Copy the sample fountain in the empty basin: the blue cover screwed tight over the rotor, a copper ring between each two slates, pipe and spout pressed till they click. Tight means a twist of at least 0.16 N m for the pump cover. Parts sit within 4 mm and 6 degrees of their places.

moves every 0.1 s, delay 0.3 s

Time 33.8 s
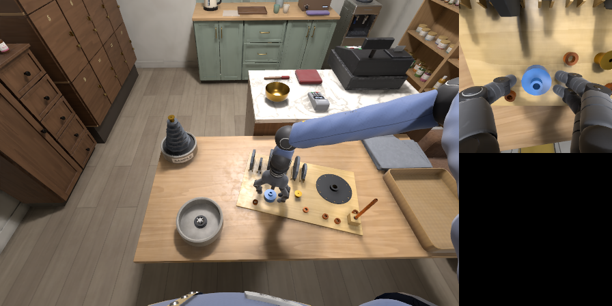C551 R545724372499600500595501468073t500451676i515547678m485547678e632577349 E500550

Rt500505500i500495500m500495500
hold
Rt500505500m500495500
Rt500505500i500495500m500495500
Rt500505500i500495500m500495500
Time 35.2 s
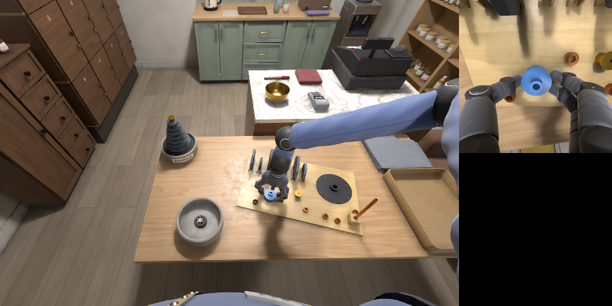C551 R545724372499600500595501468051t500463677i515536678m485536678e633577349 E500550

hold
hold
R499490499
R497481498500499500500
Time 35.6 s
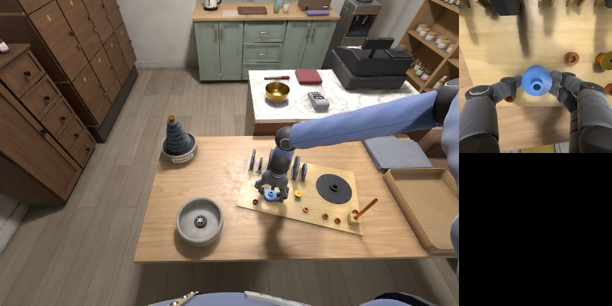C551 R545724372499600500595501468048t500465676i515535678m485535678e632577349 E500550

R485476494500491499500e492485508
R469477488500481499500e479486516
R453480482500472499500e466488523
R445485478500466499500e456493526
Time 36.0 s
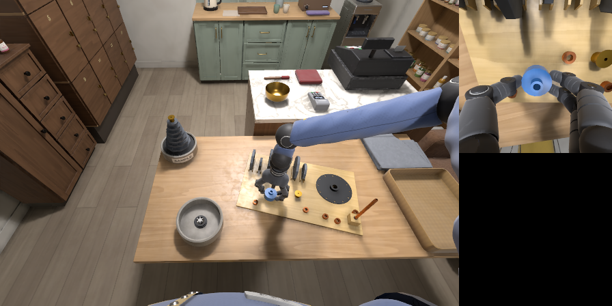C551 R541717371499600500597501476048t500465676i515535678m485535678e632573350 E500550

R441486477500464500500e450491527
R441486476500464500500e447492525
R442485476500463500500
R441485475500463500500
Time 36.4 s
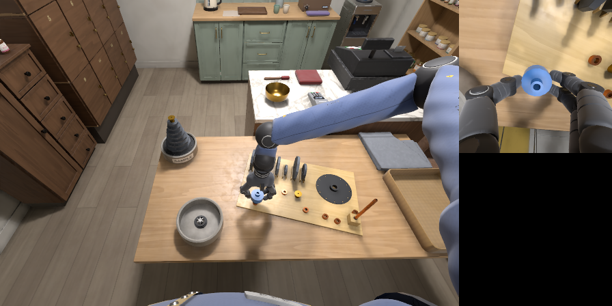C551 R522712363500600500598500518048t500465676i515535678m485535678e614569361 E500550

R442486476500464499500
R441486476499463499500
R441486476499463500500
R443487477500465500500e438489509
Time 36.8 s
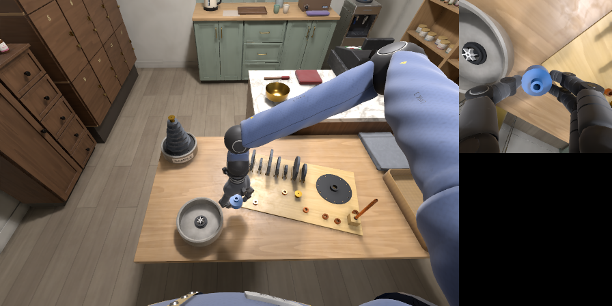C551 R498706354500600501575500566048t500465676i515535678m485535678e589565371 E500550

R446493478500467500500
R452502480500470500500
R469516486500480500500
R484525493500490500500
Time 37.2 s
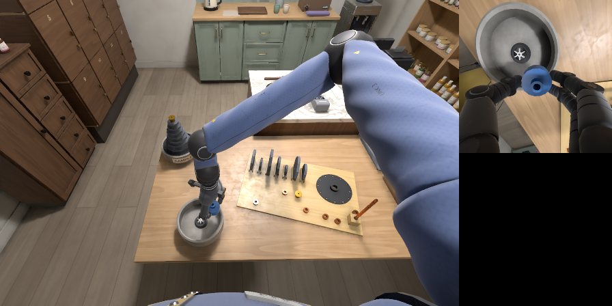C551 R475702345500600500531500595048t500465676i515535678m485535678e562562375 E500550

R495524498
R499517499
R501508499
hold
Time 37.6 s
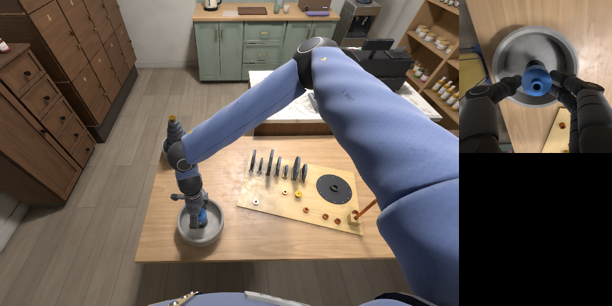C551 R466711341501600500512500599048t500465676i515535678m485535678e551568375 E500550

hold
hold
R499500499
R499502498
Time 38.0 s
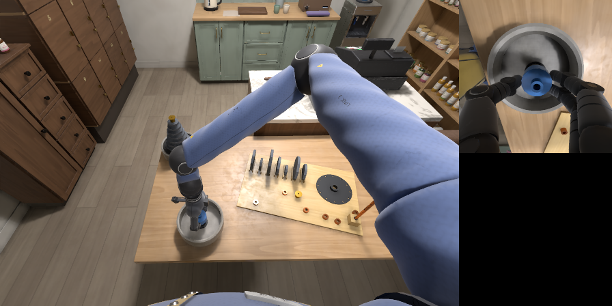C551 R466713341500600500513500599048t500465676i515535678m485535678e551570375 E500550

R499504497500499500500
R499504498
R499504499
R499504499
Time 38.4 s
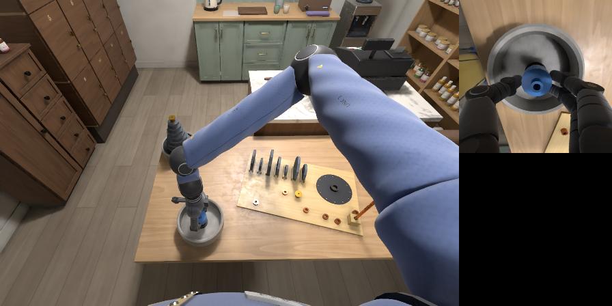C551 R466714341500600500512500599048t500465676i515535678m485535678e551571375 E500550

R499504498
R499504499
R499504499
R499504499
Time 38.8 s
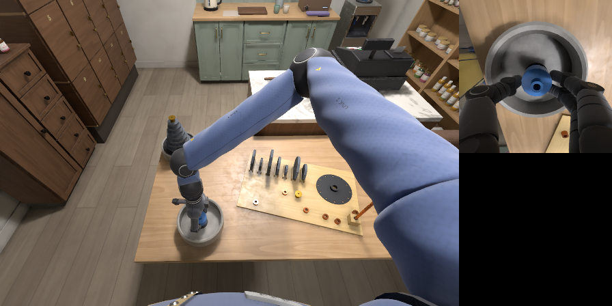C551 R466717341500600500512500599048t500465676i515535678m485535678e551572374 E500550

R499504499
R499504499
R499504499
R499505499
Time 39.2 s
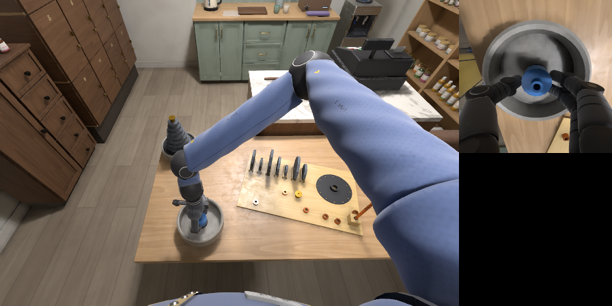C551 R466719341500600500512500599048t500465676i515535678m485535678e550574374 E500550

R499499499
hold
hold
hold
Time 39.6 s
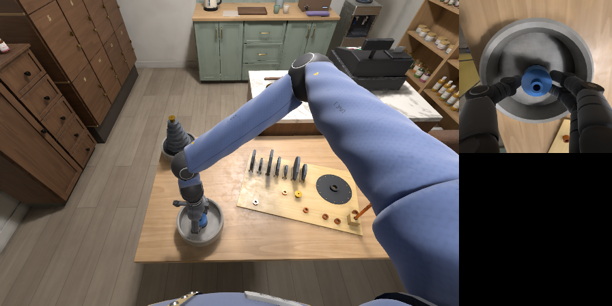C551 R466720341500600500512500599048t500465676i515535678m485535678e550575374 E500550

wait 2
R498499499500501500500
R498499499500507500500
R498500499500515500500
R498500499500524500500
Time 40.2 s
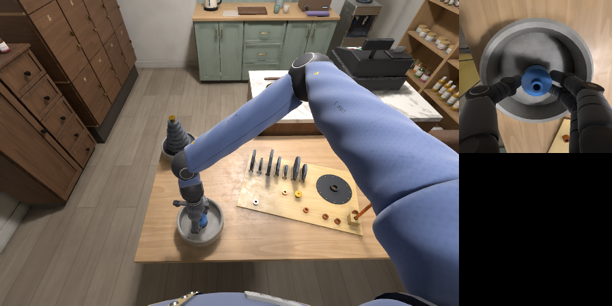C551 R466720341500600500512500599048t500465676i515535678m485535678e550575374 E500550

R498500499500530500500
R498500499500533500500
R497500499500533500500
R498500499500534500500
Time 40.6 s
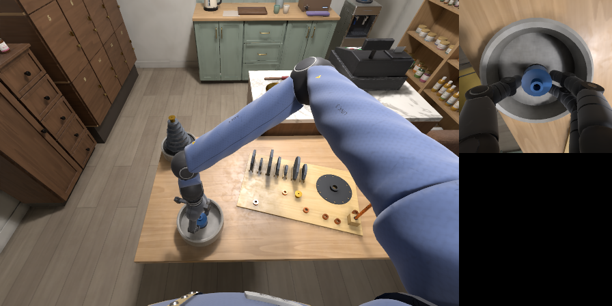C551 R466720341500600500542500591048t500465676i515535678m485535678e553579373 E500550

R498500499500534500500
R498500499500534500500
R498500499500533500500
R498500499500533500500
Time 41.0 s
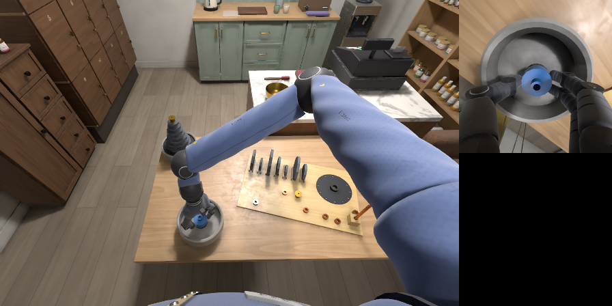C551 R466720341500600500580500561048t500465676i515535678m485535678e556585372 E500550

R498501499500534500500
R498500499501534500500
R498500499501534500500
R498500499500533501500
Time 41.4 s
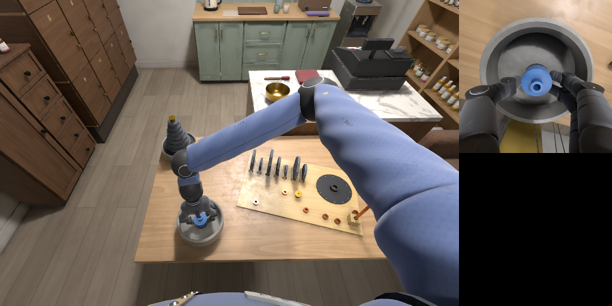C551 R466720341501600500599499510048t500465676i515535678m485535678e559591371 E500550

R498500499500533501500
R498500499500533500500
R498500499500533500500
R498500499500534500500
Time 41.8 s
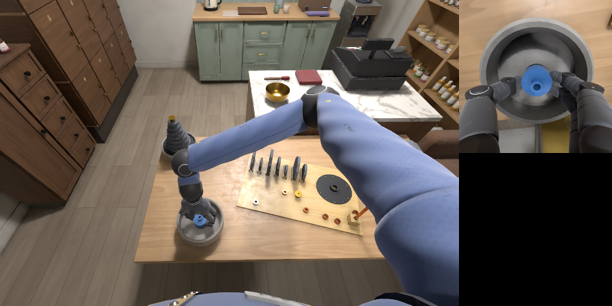C551 R466720342500600500595500468048t500465676i515535678m485535678e562596369 E500550

R498500499501534500500
R498500499501534500500
R498500499501533501500
R498500499500533501500
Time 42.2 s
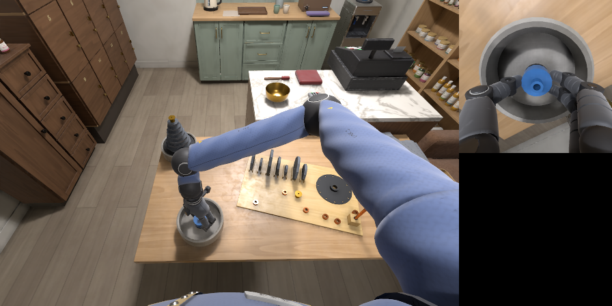C551 R466720342501600500569499428048t500465676i515535678m485535678e564601367 E500550

R499500499500534500500
R499500499501534500500
R498500498501533500500
R498500498500533500500
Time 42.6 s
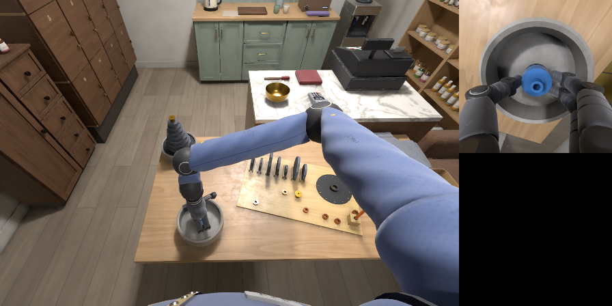C551 R466720342501600500527499404048t500465676i515535678m485535678e566606365 E500550

R499500499500533500500
R499500498501534500500
R499500498501534500500
R499500498501533500500
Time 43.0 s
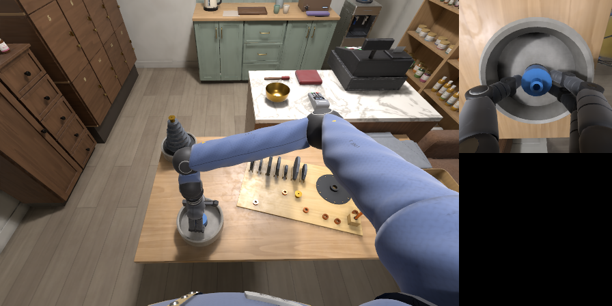C551 R466720342501600499480499402048t500465676i515535678m485535678e567611363 E500550

R499500498501533500500
R499500498501533500500
R499500498500533500500
R499500498500534500500
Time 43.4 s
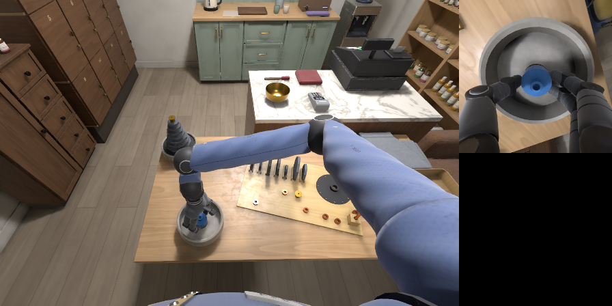C551 R466720342501600500436500423048t500464676i515535678m485535678e569615361 E500550

R499500498501534500500
R499500498501533500500
R499501498501533500500
R498500498500533500500
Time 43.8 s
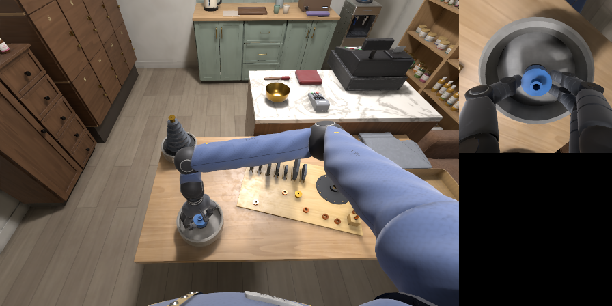C551 R466720342500600500407500462048t500464676i515535678m485535678e570619359 E500550

R498500498500534500500
R499500498500534500500
R499500498500533500500
R499500498500533499500
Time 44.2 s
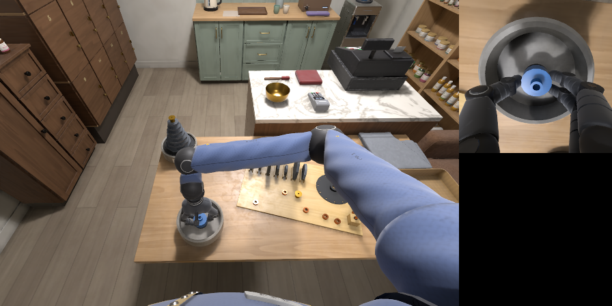C551 R466720342500600500400500510048t500464676i515535678m485535678e571621358 E500550

R498500498500533499500
R498500498501533500500
R499500498501533500500
R499500498500532500500
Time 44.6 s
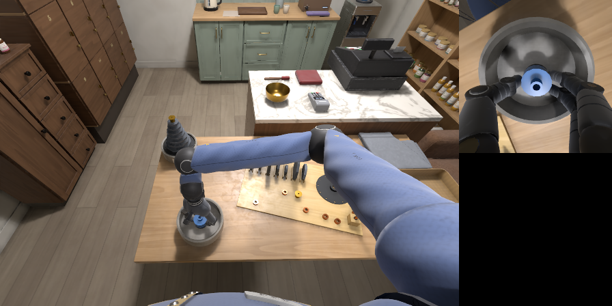C551 R466720341500600500416500555048t500464676i515535678m485535677e570620358 E500550

R498500498500527500500
R498500498500517500500
R499500498500508500500
hold
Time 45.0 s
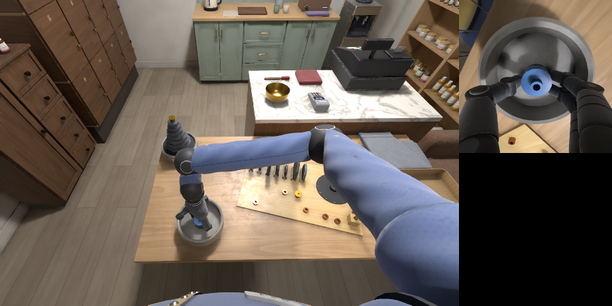C551 R466720341500600500449500586048t500464676i515535678m485535678e570621358 E500550

hold
R499499499500500500500
hold
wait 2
Rt500515497i500488497m500488498
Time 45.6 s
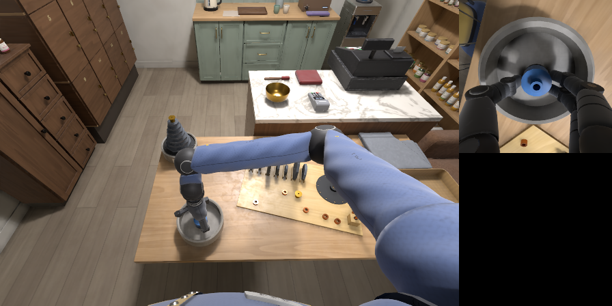C551 R466720341500600500455500589048t500464676i515535678m485535678e571621358 E500550

Rt500506499i500495499m500495499
Rt500499500i500501500m500501500
Rt500498500i500502500m500502500
Rt500497500i500503500m500503500
Rt500496500i500504500m500504500
Rt500494500i500506500m500506500
hold
Rm500503500
hold
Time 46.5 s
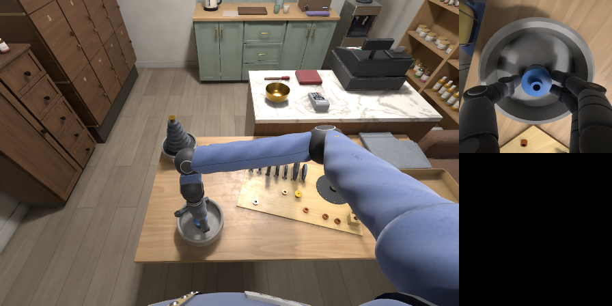C551 R466720341500600500455500589059t500459676i515540678m485540678e571621358 E500550

hold
R499499499500494499500e499492505
R499500499500487499500e495480511
R498499499500478500500e491462519
R498499499500470500500e487447525
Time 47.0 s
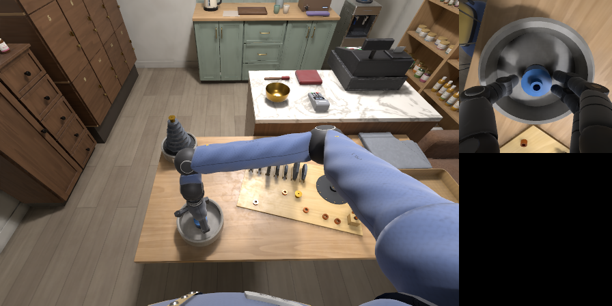C551 R466720341500600500454500589064t500456676i515543678m485543678e570620358 E500550

R499498500500465500500e484446523
R500498501499463500500e490461515
R500498500499462500500
R500499500499462500500
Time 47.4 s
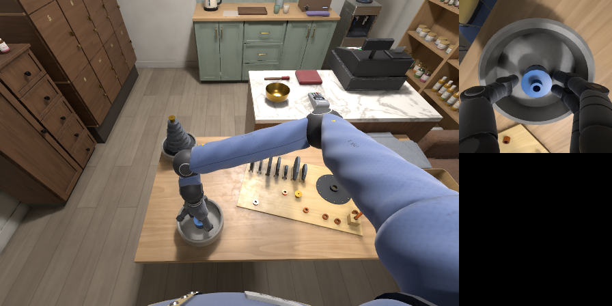C551 R466721341501600501426500567064t500456676i515543678m485543678e564601367 E500550

R500499500499462500500
R499499500500462500500e494486504
R498499500500462500500
R498499499500462500500
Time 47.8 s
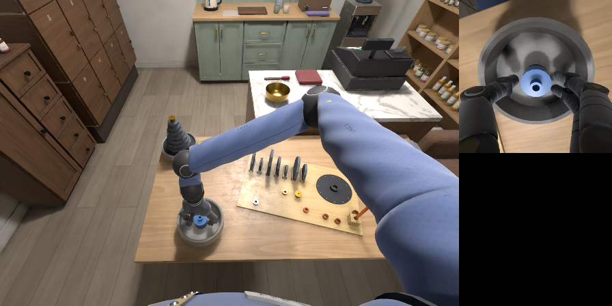C551 R467720341500600500402500518064t500456676i515543678m485543678e561593370 E500550

R499499500500462500500e500493502
R499498500500463500500
R499499499500463499500
R499499499500462499500
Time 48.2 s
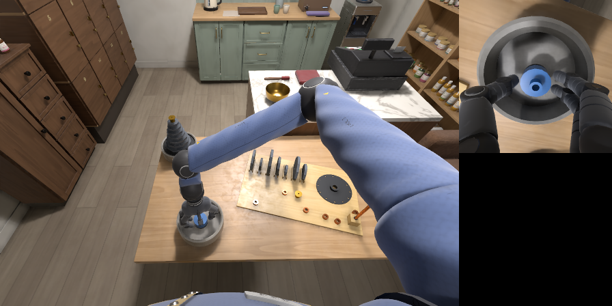C551 R466721342500600500407500463064t500456676i515543678m485543678e559588371 E500550

R498499500500462500500
R498499500500462500500e492485503
R498499499500462500500
R499498499500462500500
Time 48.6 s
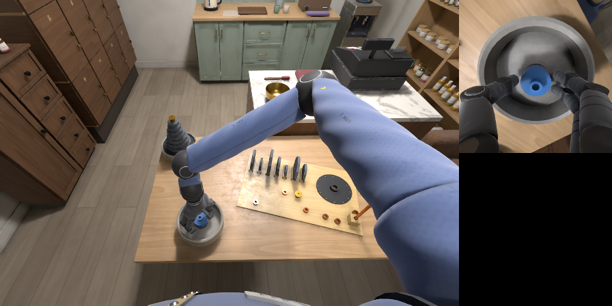C551 R466720342500600500447500415064t500456676i515543678m485543678e556583373 E500550

R498499499500463500500e490482503
R499499499500462499500
R498498499500462499500
R498499499500463500500
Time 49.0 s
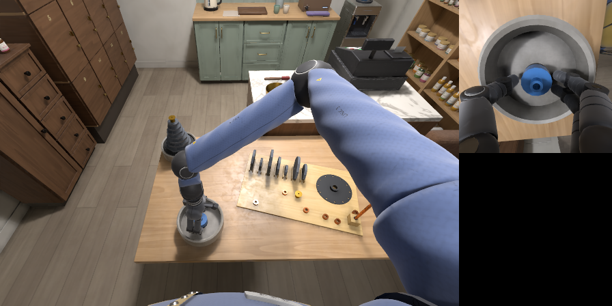C551 R466720342500600500493500400064t500456676i515543678m485543678e551576374 E500550

R498499499500463500500
R499499498499463500500
R499498499500462500500e498496500
R499499499500462500500e501500500
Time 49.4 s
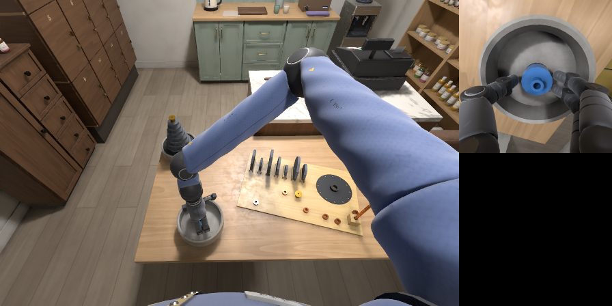C551 R466721342500600501547500411064t500456676i515543678m485543678e545570375 E500550

R499500498500462500500
R499499498500462500500e502502500
R499499498500462500500e504503500
R500499498500462499500e498498500
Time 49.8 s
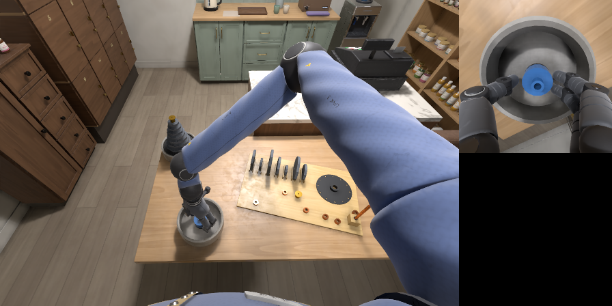C551 R466721342500600500586500449064t500456676i515543678m485543678e543567375 E500550

R499499498500462499500e496497500
R499499498500462500500e502501500
R500499499500462500500e508507500
R500499499500462500500
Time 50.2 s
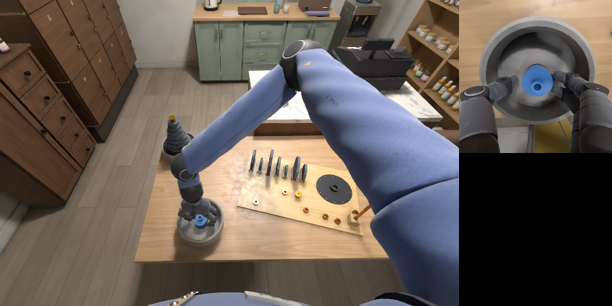C551 R465721341500600500600499503064t500456676i515543678m485543678e542567374 E500550

R500500498500463500500e500500500
R499498499500462500500e504503500
R500499499500463499500
R500499499500462500500
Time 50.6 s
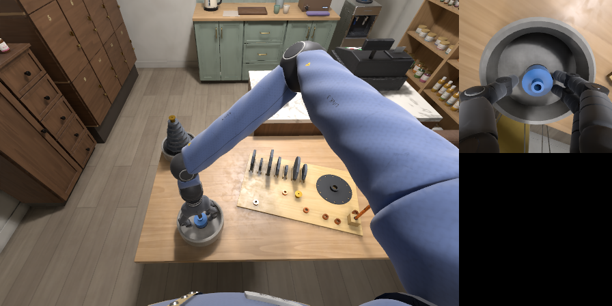C551 R466721341500600500583500556064t500456676i515543678m485543678e543567375 E500550

R499499499500463500500
R500499499500464500500
R500499499500470500500
R500499499500479500500
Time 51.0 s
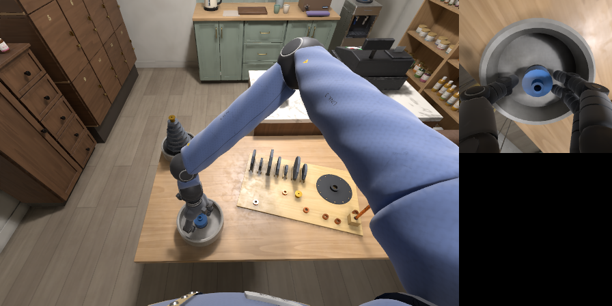C551 R466720341500600500541500591064t500456676i515543678m485543678e541563375 E500550

R500498499500489500500
R500499499
hold
hold
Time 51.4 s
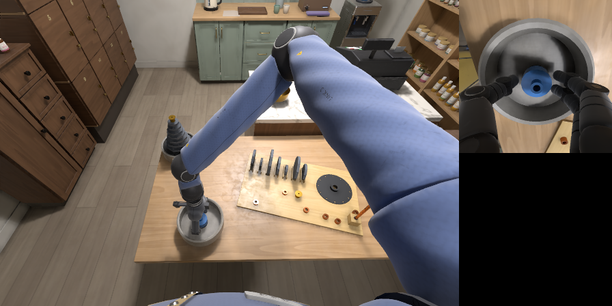C551 R466720341500600500503500600064t500456676i515543678m485543678e537559375 E500550

Rt500502500i500498500m500498500
Rt500505500i500495500m500495500
hold
Rt500505500i500495500m500495500
Rt500505500i500495500m500495500
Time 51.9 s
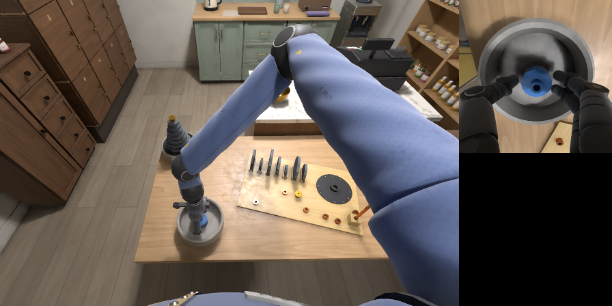C551 R466720341500600500502500600061t500458676i515542678m485541678e537559375 E500550

Rt500505500i500495500m500495500
Rt500499500i500495500m500501500
R499500499t500505499i500497499m500496499
Rt500512497i500492498m500491498
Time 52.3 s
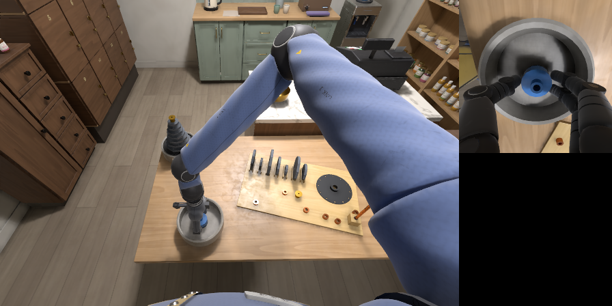C551 R466720341500600500502500600052t500462677i515537678m485537678e537559375 E500550

R499501498t500519495i500488497m500486497
Ri500488497
Rt500518495i500487497m500485497
Ri500486497
R499500499500505499500
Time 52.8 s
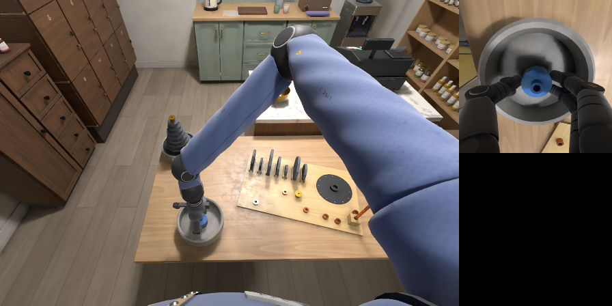C551 R466720341500600500502500600049t500464676i515535678m485537678e537559375 E500550

R499501499500512499500
R499501499500522500500
R499500499500529501500
R499500499500533500500
R499500499500534500500
